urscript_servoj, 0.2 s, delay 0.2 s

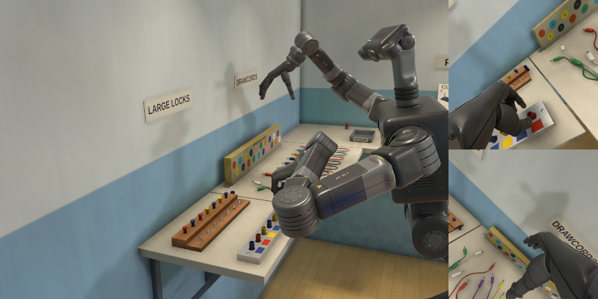R joints 118 60 -63 106 -96 102 -137, 480 -294 324, 0 0 -100, 100 0 0, 96, tips 15 -12 123, 21 106 124, 4 106 125, -13 107 122, -28 104 102. L joints 78 32 -75 138 37 -102 82, 405 54 57, 8 -3 -100, -99 15 -8, 11, tips 15 -28 125, 15 -66 126, 7 -44 71, -10 -39 62, -22 -41 55. Torso joints 177. Base. Camera 224 1294 583, 28 -92 -28, -96 -28 -4
servoj([2.0633, 1.0415, -1.1082, 1.8486, -1.6826, 1.7840, -2.3846]) # right
rq_move(0) # right
set_thumb([0.015, -0.012, 0.123]) # right
set_index([0.021, 0.106, 0.124]) # right
set_middle([0.004, 0.106, 0.125]) # right
set_ring([-0.013, 0.107, 0.122]) # right
set_little([-0.028, 0.104, 0.102]) # right
servoj([1.3576, 0.5659, -1.3016, 2.4070, 0.6375, -1.7882, 1.4364]) # left
rq_move(225) # left
set_thumb([0.015, -0.028, 0.125]) # left
set_index([0.015, -0.066, 0.126]) # left
set_middle([0.007, -0.044, 0.071]) # left
set_ring([-0.010, -0.039, 0.062]) # left
set_little([-0.022, -0.041, 0.055]) # left
set_torso([0.177])
set_base([0.000, 0.000, 0.0000])

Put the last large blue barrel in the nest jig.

servoj([2.0592, 1.0428, -1.1100, 1.8495, -1.6841, 1.7804, -2.3848]) # right
servoj([1.4137, 0.4891, -1.2889, 2.1808, 0.6903, -1.7024, 1.3450]) # left
rq_move(226) # left
set_index([0.015, -0.065, 0.125]) # left
set_middle([0.007, -0.044, 0.074]) # left
set_ring([-0.010, -0.039, 0.065]) # left
set_little([-0.021, -0.039, 0.059]) # left
set_torso([0.178])
set_base([0.000, 0.000, 0.0002])
